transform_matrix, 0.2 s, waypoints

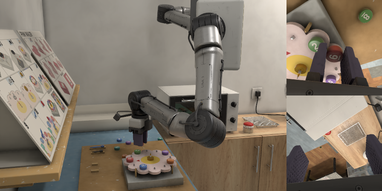R 48 -622 488, 0 0 -100, 0 -100 0, 94. L 286 269 112, 0 0 -100, -22 -98 0, 26. Base. Camera -22 1325 542, 26 -94 -21, -96 -27 -1
right matrix: 1.000 0.000 0.000 0.048 0.000 -1.000 0.001 -0.622 0.000 -0.001 -1.000 0.488; gripper: 0.094
left matrix: 0.976 -0.219 0.003 0.286 -0.219 -0.976 0.003 0.269 0.003 -0.004 -1.000 0.112; gripper: 0.026
base: 0.000 0.000 0.000

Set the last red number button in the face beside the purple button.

left matrix: 0.847 -0.532 0.004 0.234 -0.532 -0.847 0.002 0.285 0.003 -0.004 -1.000 0.113; gripper: 0.016
